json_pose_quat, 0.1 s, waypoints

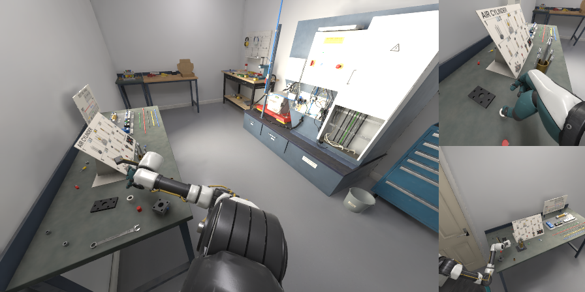R 542 -420 981, 43 39 -82, 68 -73 1, 26, tips 15 18 124, 15 76 126, 6 43 74, -10 40 66, -21 39 60. Base. Head -74 35. Camera 21 -91 1510, 21 -79 -58, -96 -27 1
{"arm": {"position": [0.542, -0.420, 0.981], "rotation": [0.106, -0.887, -0.349, -0.284], "gripper": 0.026, "thumb": [0.015, 0.018, 0.124], "index": [0.015, 0.076, 0.126], "middle": [0.006, 0.043, 0.074], "ring": [-0.010, 0.040, 0.066], "little": [-0.021, 0.039, 0.060]}, "base": [0.000, 0.000, 0.000], "head": [-1.300, 0.608]}

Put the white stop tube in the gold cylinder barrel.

{"arm": {"position": [0.527, -0.417, 0.940], "rotation": [0.122, -0.875, -0.315, -0.346], "thumb": [0.015, 0.018, 0.125], "index": [0.015, 0.075, 0.126], "middle": [0.006, 0.044, 0.074], "ring": [-0.010, 0.039, 0.064], "little": [-0.021, 0.039, 0.059]}, "head": [-1.282, 0.614]}
